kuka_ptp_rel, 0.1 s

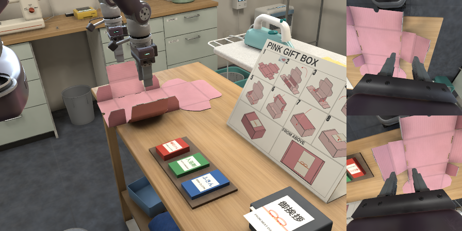R joints -17 41 22 78 5 36 18, 502 -41 156, 2 6 -100, 9 99 6, 42. L joints 5 39 24 80 5 38 -20, 506 213 161, 0 -5 -100, 20 98 -5, 46. Torso joints 789. Base. Camera 122 -992 596, 39 78 -50, 87 -48 -7

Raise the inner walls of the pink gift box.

R: PTP_REL {A1 -0.08, A2 4.94, A3 -2.18, A4 -5.40, A5 -2.35, A6 2.54, A7 1.74}
R: GRIP(35.9)
L: PTP_REL {A1 -1.09, A2 -4.43, A3 3.30, A4 5.29, A5 -1.13, A6 -7.65, A7 -6.42}
L: GRIP(40.2)
